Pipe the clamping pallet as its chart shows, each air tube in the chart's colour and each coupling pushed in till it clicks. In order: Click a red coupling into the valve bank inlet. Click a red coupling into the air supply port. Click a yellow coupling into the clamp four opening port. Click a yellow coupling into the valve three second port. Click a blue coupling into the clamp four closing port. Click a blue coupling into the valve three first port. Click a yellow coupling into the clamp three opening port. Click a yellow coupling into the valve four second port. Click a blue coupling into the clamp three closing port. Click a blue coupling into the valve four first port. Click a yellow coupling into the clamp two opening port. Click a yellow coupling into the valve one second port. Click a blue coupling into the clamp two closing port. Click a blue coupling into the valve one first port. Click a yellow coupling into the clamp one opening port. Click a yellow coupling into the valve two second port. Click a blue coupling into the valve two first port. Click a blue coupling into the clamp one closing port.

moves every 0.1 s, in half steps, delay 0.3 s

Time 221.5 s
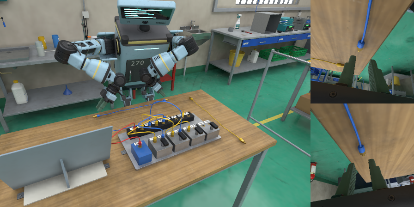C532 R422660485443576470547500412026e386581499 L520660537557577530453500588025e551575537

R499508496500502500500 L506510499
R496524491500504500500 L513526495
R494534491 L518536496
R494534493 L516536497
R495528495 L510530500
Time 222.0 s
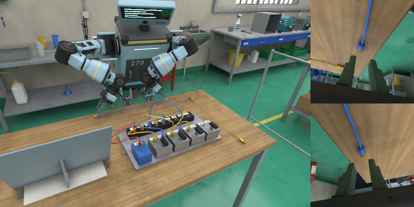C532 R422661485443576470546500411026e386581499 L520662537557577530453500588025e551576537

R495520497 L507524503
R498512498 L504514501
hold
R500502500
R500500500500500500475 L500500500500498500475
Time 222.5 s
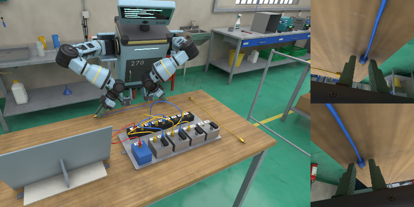C532 R420669483442576471546500411026e387586498 L524670536557577530453500588025e553582537

hold
L500500500500500500500
hold
hold
hold
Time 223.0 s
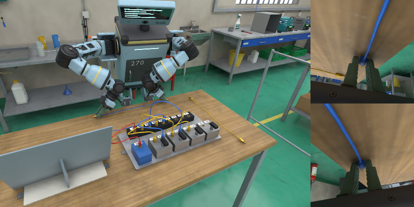C532 R420669483443576471546500411015e387586498 L524670536556577530453500588014e553582537

R500478500499504494500 L500478500498500502500
R502454500497510486500 L498454500495498505500
R509426502495514478500 L498428500491496508500
R519410502495516475500e457458529 L498410500490496510500
R543410501494518471500 L501398496490496510500
R567422500496520470500 L502400491490496512500e538426537
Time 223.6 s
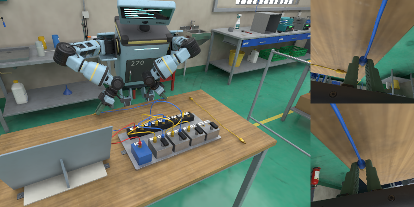C532 R421663483447580472541496409015e383584500 L524664536554579529452501588014e555578537

R585436498496520472500 L506404478489494515500e539436539
R596446498494518473500 L511406467485494515500
R598452500494516473500 L517414456483494516500
R600452499494516473500 L521420446483494518500
R600452497494518473500e554470487 L525426435482492520500
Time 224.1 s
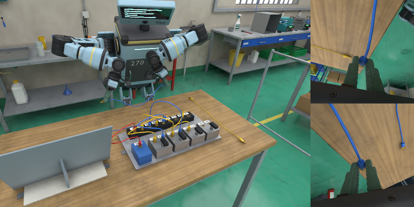C532 R437641483465590475522482404015e381574504 L524637533543588521448504585014e566560546

R600452497496518472500e553472489 L528430431482492520500
R602450499496518470500e551474491 L528430429480492521500
R602450499494518471500 L528430429480494521500
R602450497494518471500 L529432424480494521500
R600450497494518471500 L529436422480492521500
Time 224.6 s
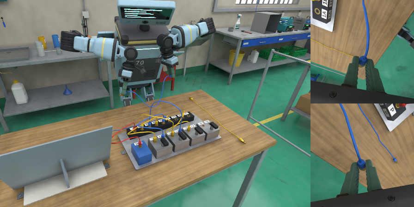C532 R464628482485596475501474403015e395567499 L531616517525596508441508580014e578552556

R600452497493518469500 L531440422478492521500e513498512
R600450497493518469500e555478501 L532442420476492523500e510500508
R602448497494518471500 L531444416476492523500e509508502
R602446497492518471500 L533450413477490525500e505512497
R600450497494516471500 L535460413477490525500
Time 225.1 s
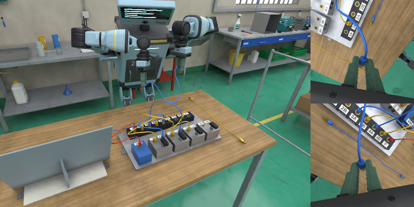C532 R491614482506595470476472407015e410562497 L539598496505599491434510574014e584551561

R600450497494516471500 L533464413475492526500
R599450496494518471500 L531470414474492524500
R600446497494518471500 L533474413475490526500
R598446498494516473500 L533478413475490526500
R599450496492516473500 L533484413475490526500
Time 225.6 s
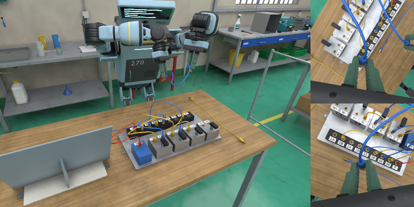C532 R519600481525589462454477414015e426557499 L548586473484594469426509566014e584555559

R599462496492518471500e569490526 L530506420476490523500
R597480496494518471500 L526534427476492523500
R573528497495514475500 L516566450481494518500
R542576497496510480500 L509588474488496513500
R518602498495508487500 L500602490491496508500
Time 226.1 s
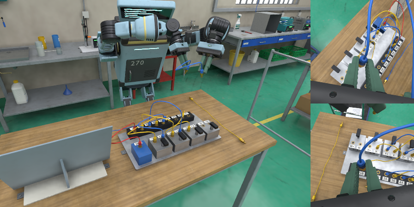C532 R545588480540578452436487425015e445554504 L557583451468579448418505558014e581563553

R504604499498506490500 L495602497493498506500e537548513
R500606500498504492500 L496602501495498505500
R498608500499504494500 L498602500497498505500
R498610500499504494500e509552486 L500606498497498505500e513532503
R500606500498504492500e510554490 L502604498495498505500e513560505
